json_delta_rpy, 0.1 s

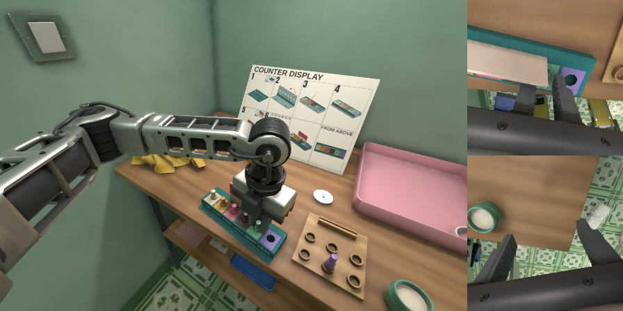R 309 -345 125, 0 1 -100, 10 -100 -1, 76. L 372 38 45, 0 0 -100, -42 -91 0, 20. Base. Camera 124 24 403, 78 22 -59, 27 -96 0

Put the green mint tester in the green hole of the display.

{"left": {"grip": 0.23}}
